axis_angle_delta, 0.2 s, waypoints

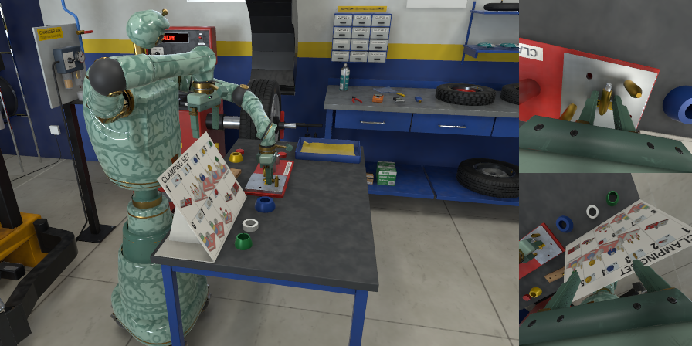R 380 -220 339, 0 0 -100, -26 -97 0, 95. L 524 80 40, 7 0 -100, 1 -100 0, 27. Base. Camera 817 -1325 723, -21 88 -41, 97 23 -1

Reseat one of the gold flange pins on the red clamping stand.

right position: 0.0 0.0 0.0
left position: -0.1 0.0 0.2; rotation: 0.01 -1.00 0.00 9.3
base: 0.0 0.0 0.0
